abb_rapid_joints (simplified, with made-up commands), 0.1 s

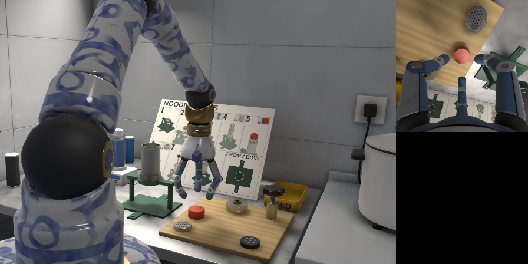R joints -18 40 -20 96 17 48 -90, 551 25 860, -1 0 -100, 17 99 -1, 56, tips 0 -36 147, 31 18 147, -31 18 147. Torso joints 508. Base. Camera -317 -340 1202, 90 38 -19, 40 -92 4
MoveAbsJ [-17.7,39.7,-20.2,96.2,17.0,47.6,-90.2], v10, fine, tool0;
g_MoveTo 55.7;
Set_thumb [0.0,-36.1,146.8];
Set_index [30.9,18.0,146.6];
Set_middle [-30.9,17.8,146.6];
Set_torso [508.5];
Set_base [0.0,0.0,0.0];

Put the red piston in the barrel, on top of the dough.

MoveAbsJ [-17.3,40.6,-19.7,96.7,17.3,46.2,-90.5], v40, fine, tool0;
g_MoveTo 56.3;
Set_thumb [0.0,-36.9,146.5];
Set_index [31.5,18.2,146.7];
Set_middle [-31.4,17.9,146.7];
Set_base [0.1,0.1,0.0];
